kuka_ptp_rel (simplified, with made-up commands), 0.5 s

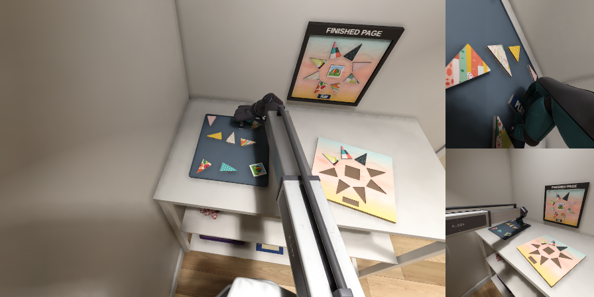R joints -28 82 281 40 -61 -103, 733 486 4, 36 14 -92, -36 93 0, 5, tips 17 31 104, 18 65 105, 6 36 86, -9 31 78, -18 32 71. Torso joints 657. Base. Camera 21 208 770, 55 29 -78, 48 -88 0

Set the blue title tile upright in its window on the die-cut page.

PTP_REL {A1 0.01, A2 1.81, A3 -2.4, A4 -0.60, A5 -1.41, A6 1.28}
GRIP(0.6)
SET_thumb({thumb_x -0.1, thumb_y 0.4, thumb_z -0.8})
SET_index({index_x 0.0, index_y -2.8, index_z -0.7})
SET_middle({middle_x 0.8, middle_y -3.6, middle_z -7.2})
SET_ring({ring_x 0.1, ring_y -1.6, ring_z -5.9})
SET_little({little_x 1.2, little_y -1.5, little_z -6.8})
